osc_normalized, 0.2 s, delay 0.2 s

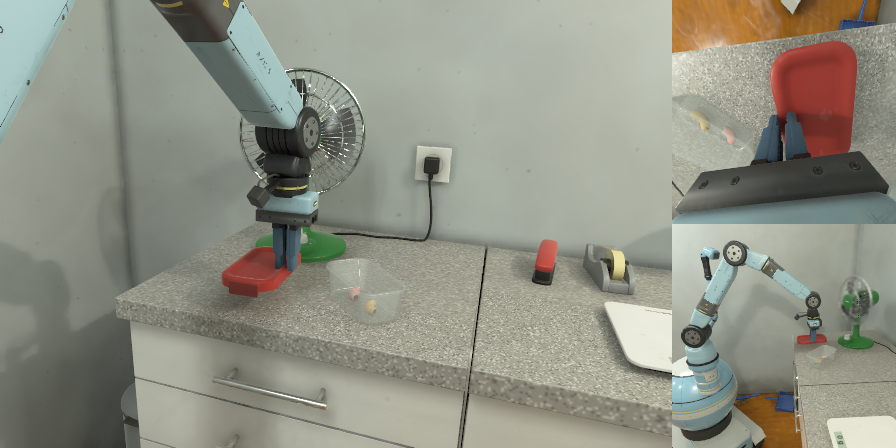R 656 438 943, 0 1 -100, -75 66 1, 11. Camera 363 -319 1243, 44 86 -27, 89 -44 4

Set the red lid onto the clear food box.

[0.187, -0.097, 0.049, 0.023, 0.013, 0.223, 0.99]
